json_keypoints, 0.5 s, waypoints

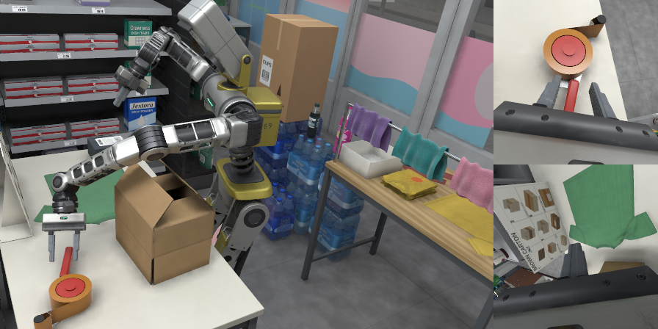R 408 -172 355, 52 9 -85, -84 -14 -53, 0. L 584 338 91, 5 64 -77, 100 -8 0, 50. Base. Camera 489 1409 956, -32 -83 -46, -95 30 12
{"right": {"points": [345.3, -182.6, 456.3, 416.3, -170.7, 359.8, 399.6, -173.5, 349.2]}, "left": {"points": [578.3, 260.7, 183.0, 619.3, 335.0, 91.3, 549.6, 340.3, 91.0]}, "base": [0.0, 0.0, 0.000]}

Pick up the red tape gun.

{"right": {"points": [346.0, -182.3, 455.8, 417.1, -170.4, 359.3, 400.1, -173.3, 348.6]}, "left": {"points": [580.0, 258.7, 120.2, 620.1, 333.2, 28.7, 552.4, 338.5, 28.5]}, "base": [0.1, 0.0, 0.000]}
